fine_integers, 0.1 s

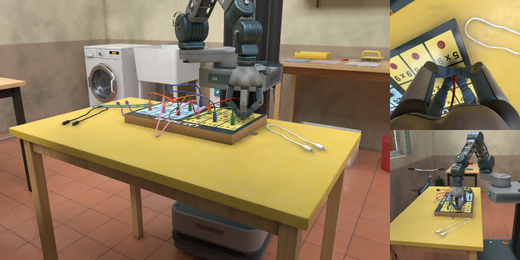R 405 197 56, 1 -1 -100, 96 28 0, 5, tips 0 -12 153, 10 0 153, 0 12 154, -14 0 154. Base. Camera 1447 556 349, -84 -44 -31, -46 89 -1
40516,19661,5598,18854,25027,-4,520,0,-1223,15300,1012,0,15275,0,1197,15384,-1419,0,15426,0,0,0

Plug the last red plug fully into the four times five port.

40468,19643,4142,18856,25049,-51,0,0,650,14106,-1878,0,13037,0,-2037,12925,1981,0,12829,-13,0,2
